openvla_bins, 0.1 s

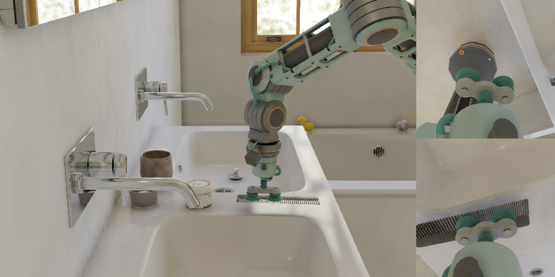R 119 134 1340, 1 96 27, -99 -2 11, 0. L 379 -13 991, 1 96 26, -68 -18 71, 40. Camera 507, -1 -96 -26

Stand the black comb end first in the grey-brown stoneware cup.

121 114 128 129 125 137 0 128 128 128 128 128 128 255
